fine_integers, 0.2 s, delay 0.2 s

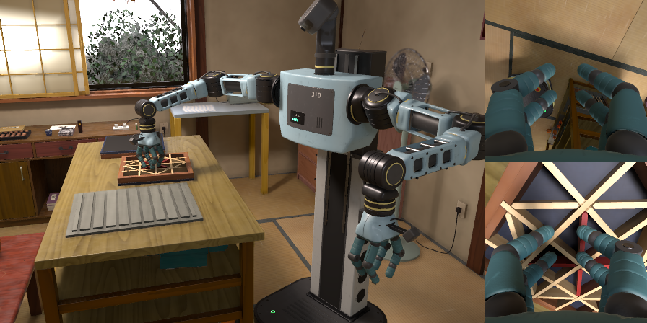R 394 -560 47, -2 4 -100, 29 -96 -4, 25, tips 19 -21 131, 19 20 130, -19 20 131, -19 -20 131. L 424 484 88, 0 5 -100, 99 -15 0, 24, tips 19 20 131, 19 -20 131, -19 -20 130, -19 21 131. Base. Camera 1133 915 587, -60 -74 -31, -77 63 0
39434,-56014,4719,-30690,-4589,156,2481,1857,-2110,13067,1857,1991,13034,-1857,2020,13052,-1857,-2029,13062,42385,48352,8820,-23511,-20313,-550,2421,1869,2033,13093,1857,-2007,13107,-1857,-1976,13049,-1857,2054,13060,0,0,0

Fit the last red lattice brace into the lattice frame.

39314,-55989,7176,-30569,-4665,246,11170,1857,-6065,13113,1857,6643,12908,-1857,6529,12917,-1857,-5979,13113,42476,48230,8880,-23501,-20309,-548,2448,1870,2053,13054,1857,-2105,13106,-1857,-1991,13049,-1857,2065,13060,-2,4,-2
